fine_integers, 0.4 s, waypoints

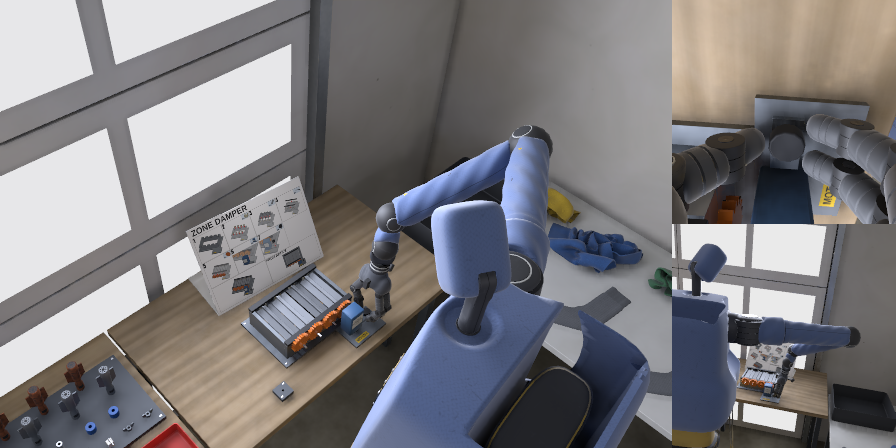R 504 -397 37, 1 18 -98, -100 8 0, 29, tips 0 -26 176, 15 26 177, -15 26 178. Base. Camera -164 689 1736, 42 -55 -72, -76 -64 5
50423,-39737,3716,-20323,22076,1895,2931,0,-2593,17562,1517,2616,17718,-1517,2561,17754,0,0,0

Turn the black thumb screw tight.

50412,-39736,3769,-21742,20768,2055,439,0,-1507,17253,1517,1647,17508,-1517,1584,17494,-6,-2,-3
